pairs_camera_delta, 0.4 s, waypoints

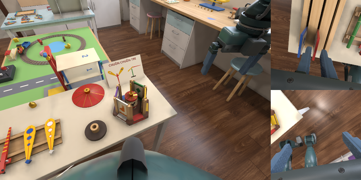R 272 -61 395, -1 68 73, 100 -1 2, 110. L -616 238 312, 0 69 72, 90 -31 30, 20. Base. Camera 1260, 0 -68 -73

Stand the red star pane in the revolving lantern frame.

R: position x=+0 y=+0 z=+0 | L: position x=+0 y=+21 z=+21 rotation rx=+0.5 ry=-0.3 rz=-0.3 | base forward=+0 left=+0 turn_left=+0.0
